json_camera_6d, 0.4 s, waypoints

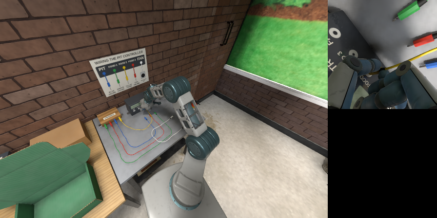R -166 -8 960, -29 34 89, -67 60 -44, 1, tips 0 -17 159, -16 0 125, 0 3 150, 23 0 96. Base. Camera 738, 0 -70 -72
{"arm": {"position": [-0.166, -0.008, 0.960], "rotation": [0.687, 0.725, -0.055, -0.667, 0.598, -0.444], "gripper": 0.001, "thumb": [0.000, -0.017, 0.159], "index": [-0.016, 0.000, 0.125], "middle": [0.000, 0.003, 0.150], "ring": [0.023, 0.000, 0.096]}, "base": [0.000, 0.000, 0.000]}

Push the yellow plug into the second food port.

{"arm": {"position": [-0.173, -0.015, 0.965], "rotation": [0.685, 0.727, -0.047, -0.666, 0.600, -0.443], "gripper": 0.000, "thumb": [0.000, -0.005, 0.154], "index": [-0.019, 0.000, 0.121], "middle": [0.000, -0.015, 0.137], "ring": [0.024, 0.000, 0.098]}, "base": [0.000, 0.000, 0.000]}
